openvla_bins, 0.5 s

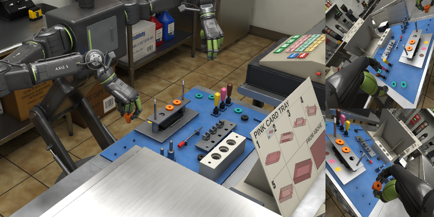R -118 18 1350, 0 84 55, 95 16 -25, 25, tips 16 26 124, 24 66 125, 6 65 125, -10 41 57, -21 41 52. L 182 -226 1606, -1 84 54, -30 -52 80, 55, tips 15 -12 125, 24 -82 125, 6 -82 125, -10 -40 66, -21 -39 60. Base. Camera 908, 0 -84 -55

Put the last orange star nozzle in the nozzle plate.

179 58 139 130 109 114 26 128 128 128 128 128 128 128 128 128 128 128 128 128 128 128 128 128 128 128 128 128 147 128 128 128 128 128 128 128 128 128 128 128 128 128 128 128 128 128 128
